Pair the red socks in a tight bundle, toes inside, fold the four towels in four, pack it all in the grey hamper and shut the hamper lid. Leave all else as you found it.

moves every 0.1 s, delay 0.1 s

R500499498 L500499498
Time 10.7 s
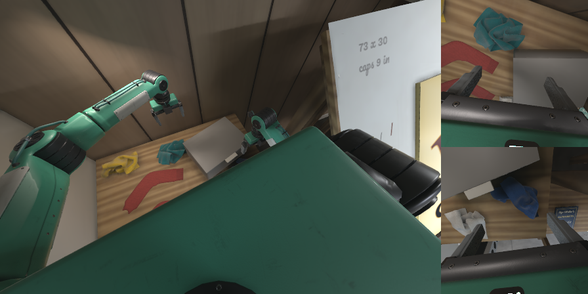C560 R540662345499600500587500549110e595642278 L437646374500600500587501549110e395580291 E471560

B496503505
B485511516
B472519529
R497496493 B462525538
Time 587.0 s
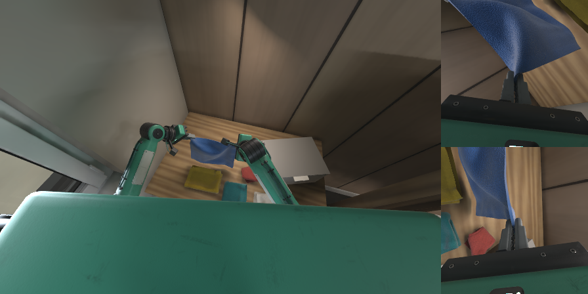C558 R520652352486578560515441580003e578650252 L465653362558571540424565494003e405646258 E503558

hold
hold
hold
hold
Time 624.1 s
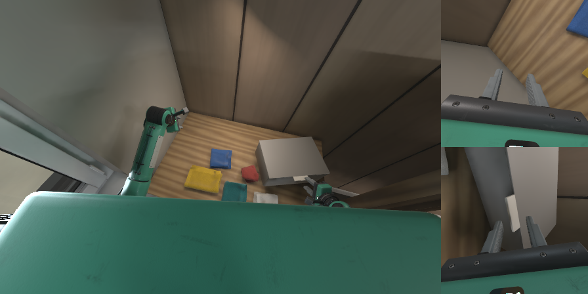C558 R608680315493565576493424564040e562643194 L444652385510582556520554418042e414645273 E503558

R498511516
R499511514e499507515 L500500500
R499509513e498506514
R499509511e499505513
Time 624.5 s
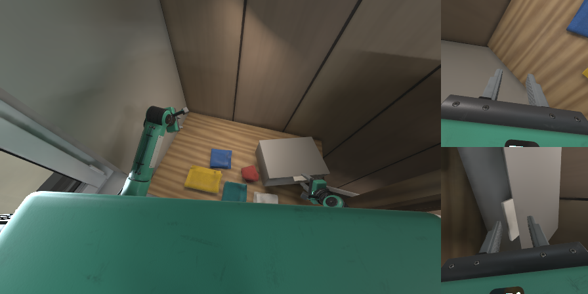C558 R607684322492565576493424564044e562645200 L444652385510582556520554418042e414645273 E503558

R498508509
R498507507
R499503505
hold
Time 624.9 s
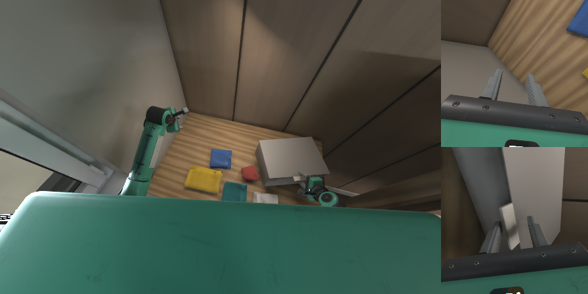C558 R607688326492565576493424564044e562647204 L444652385510582556520554418042e414645273 E503558

hold
hold
R500497500
R500494502
R500491504
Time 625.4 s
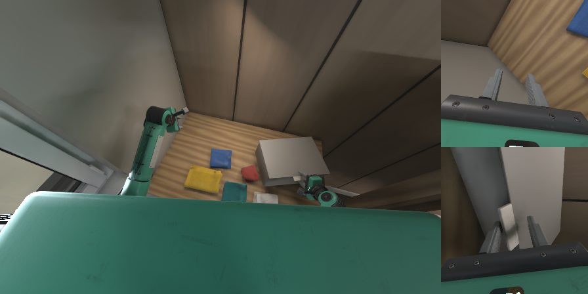C558 R607687326493565576493424564044e562647205 L444652385510582556520554418042e414645273 E503558

R500489503499500500497
R500483503498500500500
R499479503498500500497e501502508
R499473505498500500500e501503510
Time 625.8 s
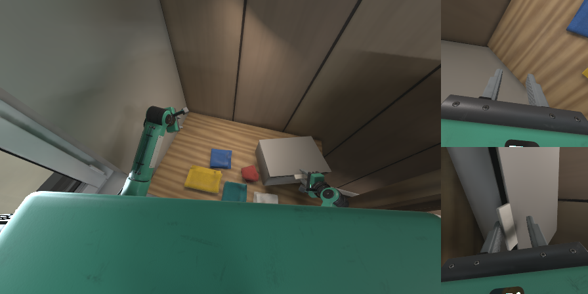C558 R607682328493566575493425566039e563648206 L444652385510582556520554418042e414645273 E503558

R499469506497500500497e504504513
R499465508497500499500e509505516
R499464510497500499497e511505519
R499464513496500500500e513505524
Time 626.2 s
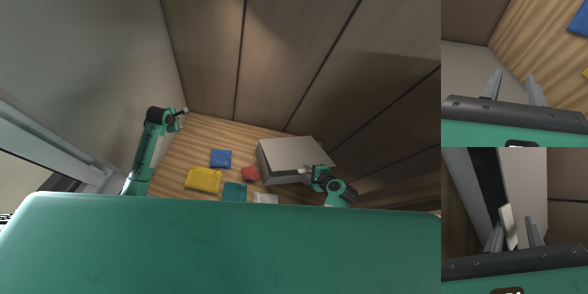C558 R606669331493569572493428569033e565649210 L444652385510582556520554418042e414645273 E503558

R499465515496500500500e515505528
R499467516497500500500e516505530
R498469518497499500497e517504533
R498469520496499500500e518502537
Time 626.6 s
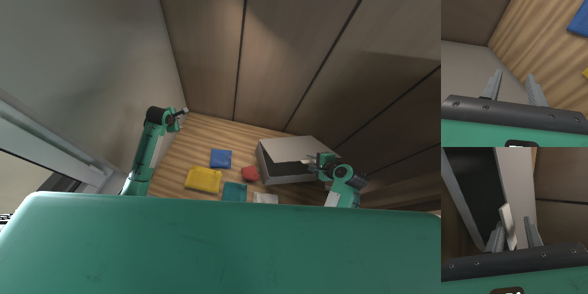C558 R606655337493573568493432573030e570651221 L444652385510582556520554418042e414645273 E503558

R498470522496500500500e518501539
R498472523497500499500e517500541
R497474524497500499500e516498542
R497475526496500500500e515495543
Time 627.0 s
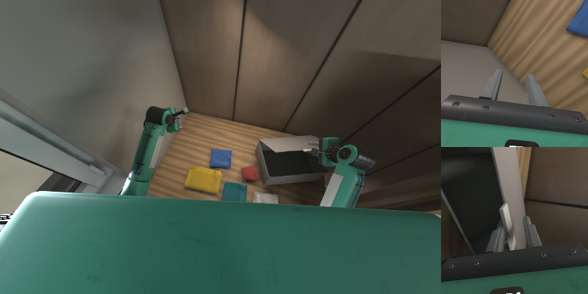C558 R605644346494577564492436576030e577652236 L444652384510582556520554418042e414645273 E503558

R497477528496500500500e514493544
R497479529497500500500e512492544
R497481530497500500500e510491543
R497482532497500499500e509488543
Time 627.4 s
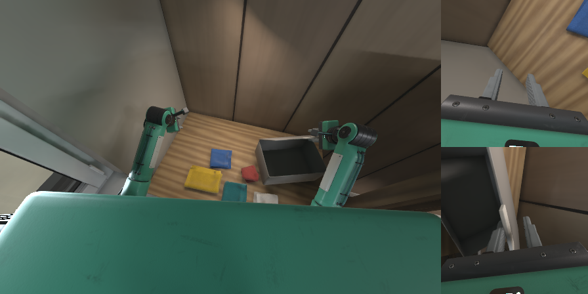C558 R603635358494580560492440580030e582649253 L444652384510582556520554418042e414645273 E503558

R497484532496500499500e508486541
R497487531496500500500e506486538
R497490529497500500500e504487534
R497493525498500500500e502489528
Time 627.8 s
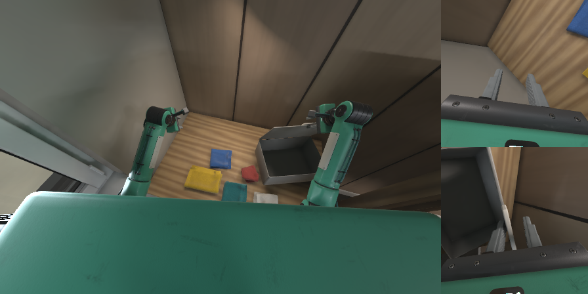C558 R602629371494583555492445583030e586644270 L444652384510582556520554418042e414645272 E503558

R498494520498500499500e502490522
R499496511
R499498503500500500500
hold
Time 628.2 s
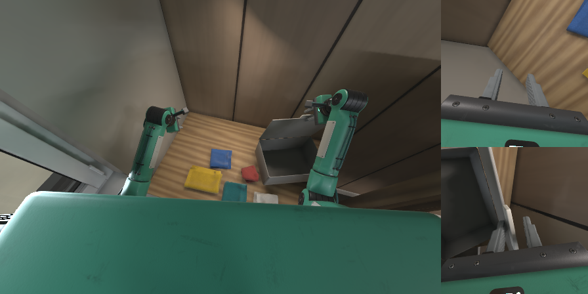C558 R602628378495585553491447584030e587640279 L444652384510582556520554418042e414645272 E503558

hold
R499498507500500500500
R498497516499500500500
R498497520498500500500
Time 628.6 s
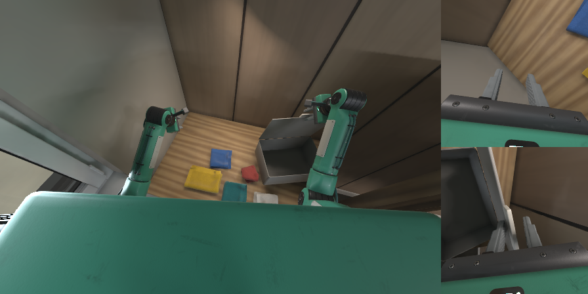C558 R601628381495585553492447584030e586640280 L444652384510582556520554418042e414645273 E503558

R498498518498500500500
R498498515498500499500
R498499513
R499498512499500500500
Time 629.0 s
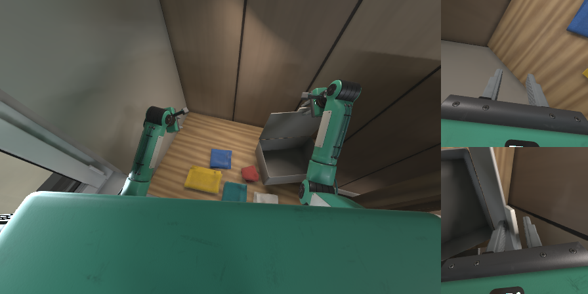C558 R600627388495587550491450586030e587636286 L444652384510582556520554418042e414645272 E503558

R499499511e496493513
R499499510499500500500
R498501508
R499499504
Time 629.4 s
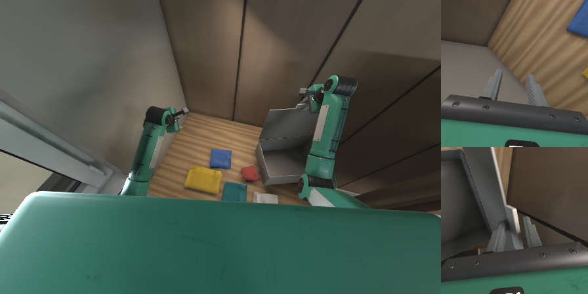C558 R600627393495587548491451587030e586633291 L444652384510582556520554418042e414645272 E503558

hold
hold
hold
R500503502498500500511
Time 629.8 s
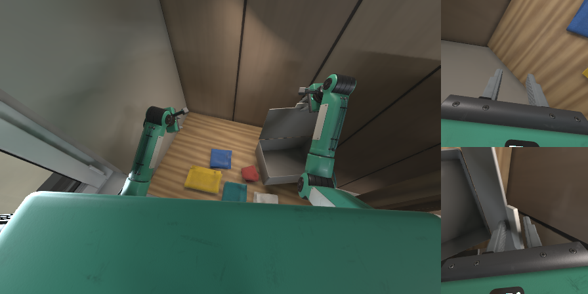C558 R600627394495587548491451587030e586632292 L444652384510582556520554418042e414645272 E503558

R500507505496500499522
R499507506495500499500
R499506505495500500512
R499505503496500500500
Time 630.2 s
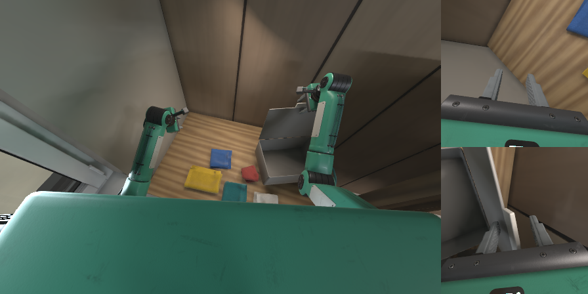C558 R600630396496590543491456590062e586631294 L444652384510582556520554418042e414645272 E503558

R499505502497500500512
R499503502497500499500
R500503502497500499512
R500504502497500500500
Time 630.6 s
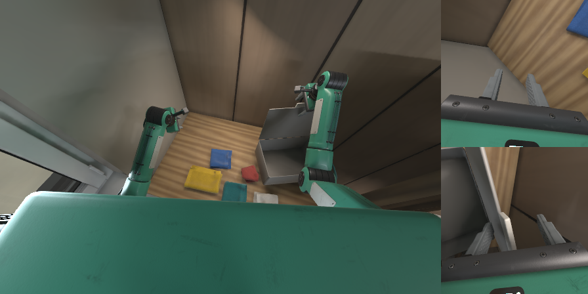C558 R599632398496592539491461592086e587629297 L444652384510582556520554418042e414645272 E503558

R500505501497500500512
R499504501497500500500
R499503501
R499502501499500500500
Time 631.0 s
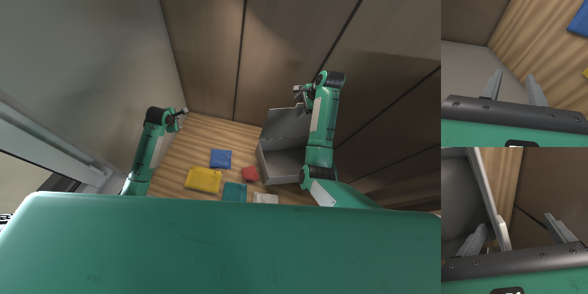C558 R600635399496594534491465593100e587627298 L444652384510582556520554418042e414645272 E503558

hold
hold
hold
R501483496
R502468493500500500497
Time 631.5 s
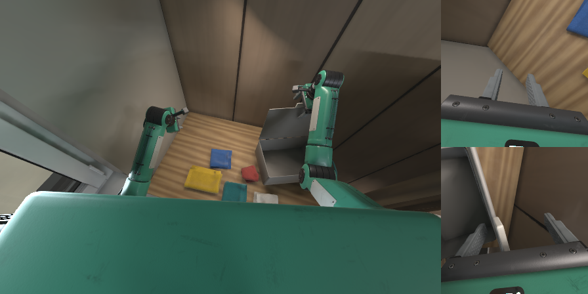C558 R599635399496594534491466594100e587627299 L444652384510582556520554418042e414645272 E503558

R501462490
R497468485501501501482e498496505
R488471478504502502500e491506497
R478475470506503504487e485514490
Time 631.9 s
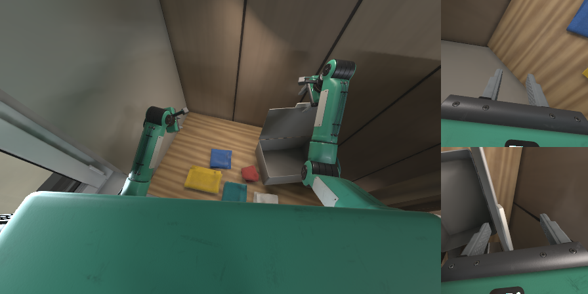C558 R600622395496594535491465593079e588625301 L444652384510582556520554418042e414645272 E503558

R469482467506504505500e480517486
R464490469504504505500e476518485
R460501474502503505500e476516485
R458509479500503505500e482515484
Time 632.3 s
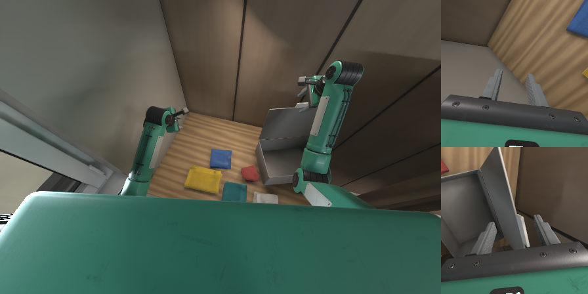C558 R589615383493590542498457590066e580631296 L444652384510582556520554418042e414645272 E503558

R455516483498502506500e481514483
R454521484498502506500e475515482
R452525485498502505500e469515480
R451527486498502505500e468515478
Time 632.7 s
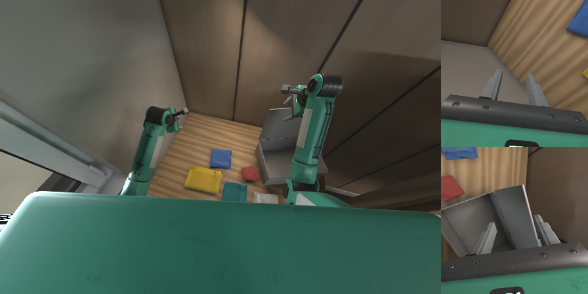C558 R571621376487590542505459591066e571638288 L444652384510582556520554418042e414645272 E503558

R452527486499502505500e468513476
R453527485499502505500e470512475
R455527484498502502500e473510475
R457528483497502499500e476508476
